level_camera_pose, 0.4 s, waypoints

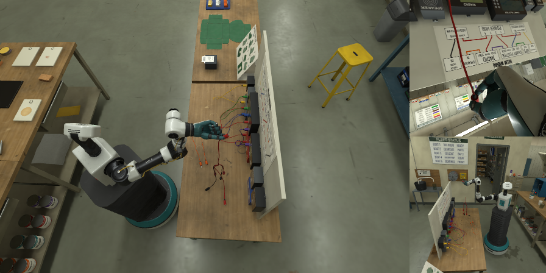R 40 862 452, 89 -21 -41, 44 64 63, 3, tips 16 34 124, 16 59 125, 6 45 63, -10 43 56, -22 42 51. Base. Camera 1562, -4 88 47, 100 5 0
R510715363589479459544564563003t500500500i500500500m500500500r500500500l500500500 B500500500

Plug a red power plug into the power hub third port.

R510716362586476455548566558000t504534483i507468482r500499500l501499500
